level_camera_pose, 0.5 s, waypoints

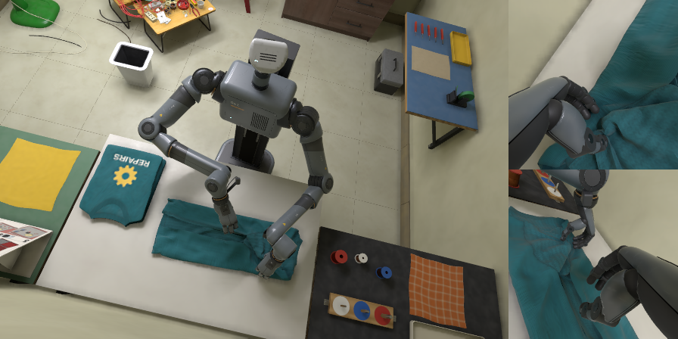R 51 1196 250, 5 99 -10, 38 -11 -92, 31, tips 17 23 123, 26 71 125, 6 71 125, -15 70 121. L 215 1291 95, 14 97 19, 55 -23 80, 37, tips 17 -20 124, 26 -73 124, 6 -74 124, -15 -74 121. Base. Camera 1324, 12 92 38, 99 -13 0
R513799313505599490538489408031t500500500i500500500m500500500r500500500 L554823274514597519555477580037t500500500i500500500m500500500r500500500 B500500500

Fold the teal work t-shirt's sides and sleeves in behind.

Rt500499500 L554815272510598516556481580036t500501500
